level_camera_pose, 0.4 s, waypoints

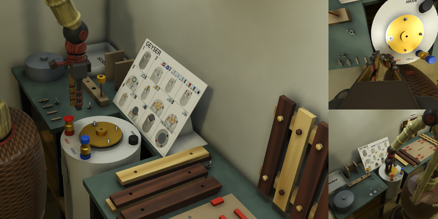R -252 860 1362, -1 100 1, 42 1 -91, 20. Base. Camera 986, 4 54 84, 100 -7 0
R437715590499600501542501409020 B500500500

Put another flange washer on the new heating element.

R463720567500600500543500410017
